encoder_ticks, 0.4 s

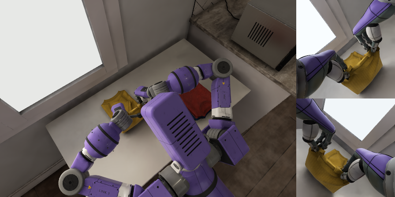R joints 154 43 -105 123 -103 66 -108, 499 -64 194, 0 5 -100, 97 24 1, 1, tips 16 33 125, 21 49 125, 7 50 126, -13 47 122. L joints 129 43 -76 125 69 -85 68, 491 61 195, 0 -5 -100, -97 24 -1, 0, tips 16 -43 122, 20 -59 126, 4 -56 125, -13 -52 121. Torso joints 306. Base. Camera 79 220 1114, 39 -31 -87, -63 -78 -1
3802,2537,851,3446,873,2797,824,1,16,33,125,21,49,125,7,50,126,-13,47,122,3516,2541,1185,3466,2834,1080,2818,0,16,-43,122,20,-59,126,4,-56,125,-13,-52,121,306,0,0,2048

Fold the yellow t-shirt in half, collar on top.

3744,2528,882,3404,864,2807,791,0,19,69,109,18,29,115,5,39,120,-13,47,122,3498,2535,1175,3427,2828,1101,2791,0,19,-68,109,20,-40,117,4,-48,121,-13,-52,121,308,0,0,2048
